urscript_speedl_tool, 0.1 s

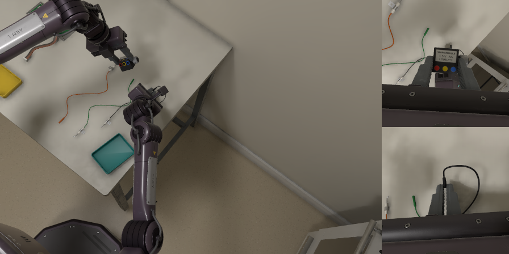R -16 1091 539, 17 70 69, 72 39 -57, 4. L -107 953 585, 44 90 -2, 89 -44 9, 39. Camera 1123, 11 93 35, 99 -11 0

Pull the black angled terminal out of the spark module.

speedl(in_tool([-0.005, 0.002, 0.009, 0.00, 0.00, 0.00]), a=5) # right
rq_move(216) # right
speedl(in_tool([0.000, 0.000, 0.000, 0.00, 0.00, 0.00]), a=5) # left
rq_move(186) # left
